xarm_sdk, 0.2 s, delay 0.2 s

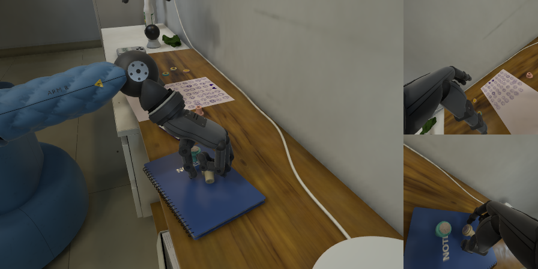R 601 -480 32, 0 -11 -99, 90 -44 5, 24, tips 17 18 123, 26 74 125, 6 44 75, -13 40 67. L 597 10 277, 0 0 -100, -100 0 0, 96, tips 17 13 122, 29 -106 123, 6 -107 125, -18 -107 121. Camera 467 -859 380, 26 80 -55, 95 -32 -2
right.set_servo_cartesian([600.7, -480.5, 31.9, 177.4, 5.9, 63.9])
right.set_gripper_position(215)
right.move_thumb(17.1, 18.1, 123.3)
right.move_index(26.0, 74.2, 125.1)
right.move_middle(5.6, 43.6, 74.7)
right.move_ring(-13.1, 40.4, 66.8)
left.set_servo_cartesian([596.9, 9.6, 277.4, 179.8, 0.0, -90.0])
left.set_gripper_position(850)
left.move_thumb(16.9, 12.7, 122.0)
left.move_index(29.1, -106.0, 123.5)
left.move_middle(5.6, -106.9, 124.6)
left.move_ring(-18.0, -107.0, 121.0)

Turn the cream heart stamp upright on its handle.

right.set_servo_cartesian([603.0, -475.0, 33.2, 173.2, 22.3, 63.3])
right.set_gripper_position(216)
right.move_thumb(17.0, 17.5, 123.9)
right.move_index(26.0, 75.0, 125.0)
right.move_middle(5.6, 44.3, 74.5)
right.move_ring(-13.3, 40.4, 66.3)
left.set_servo_cartesian([596.8, 9.5, 277.5, 179.8, -0.1, -90.0])
